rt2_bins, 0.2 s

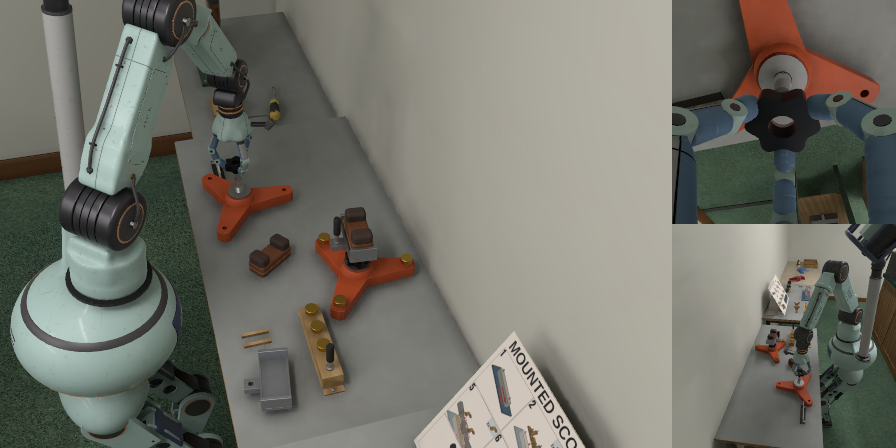R 271 348 150, 0 1 -100, -70 -72 0, 39, tips 0 -28 145, 23 13 145, -24 15 146. Base. Camera 97 -1091 1237, 21 71 -67, 96 -28 1

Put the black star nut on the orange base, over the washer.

0 129 129 126 128 128 128 212 128 128 128 128 128 128 128 128 128 128 128 128
